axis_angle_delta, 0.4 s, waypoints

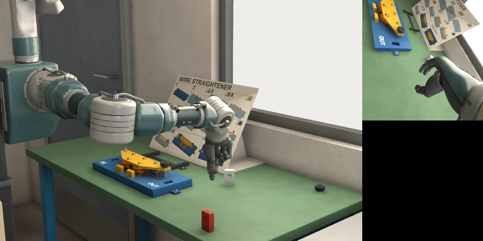R 391 -425 102, 0 0 -100, 73 68 0, 38, tips 15 20 124, 24 73 126, 6 74 125, -10 41 66, -21 39 60. Base. Camera -626 -1468 602, 64 74 -23, 75 -66 -2

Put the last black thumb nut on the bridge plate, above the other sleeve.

position: 0.0 0.1 0.0; rotation: -0.78 0.63 0.00 0.5; thumb: -0.1 -0.1 0.0; index: 0.0 0.0 0.0; little: 0.0 0.0 0.0
base: 0.7 -5.6 -2.0
